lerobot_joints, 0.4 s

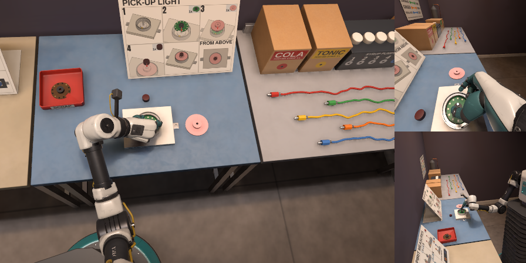R joints 25 0 89 -51 -101 120, 498 -375 86, 49 -32 -82, -55 -83 -1, 26, tips 16 19 124, 16 75 126, 6 44 71, -10 42 62, -22 40 56. Torso joints 365. Base. Camera 82 -280 1075, 31 -22 -92, -32 -94 12
{"j1.pos": 25.1, "j2.pos": -0.3, "j3.pos": 88.9, "j4.pos": -50.7, "j5.pos": -101.5, "j6.pos": 120.0, "grip.pos": 27, "thumb_x.pos": 15.6, "thumb_y.pos": 18.8, "thumb_z.pos": 124.4, "index_x.pos": 15.5, "index_y.pos": 75.0, "index_z.pos": 125.5, "middle_x.pos": 6.5, "middle_y.pos": 43.9, "middle_z.pos": 70.7, "ring_x.pos": -9.9, "ring_y.pos": 41.7, "ring_z.pos": 62.1, "little_x.pos": -22.0, "little_y.pos": 40.4, "little_z.pos": 55.9, "t1.pos": 365.3, "forward.pos": 0.0, "left.pos": 0.0, "turn_left.pos": 0.0}

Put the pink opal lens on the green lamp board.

{"j1.pos": 16.8, "j2.pos": 15.4, "j3.pos": 98.2, "j4.pos": -31.3, "j5.pos": -95.7, "j6.pos": 113.2, "grip.pos": 27, "thumb_x.pos": 15.0, "thumb_y.pos": 18.3, "thumb_z.pos": 124.4, "index_x.pos": 15.5, "index_y.pos": 75.5, "index_z.pos": 125.5, "middle_x.pos": 6.5, "middle_y.pos": 43.9, "middle_z.pos": 73.7, "ring_x.pos": -9.9, "ring_y.pos": 41.7, "ring_z.pos": 64.1, "little_x.pos": -22.0, "little_y.pos": 40.4, "little_z.pos": 57.4, "t1.pos": 365.3, "forward.pos": -0.1, "left.pos": 0.0, "turn_left.pos": 0.0}
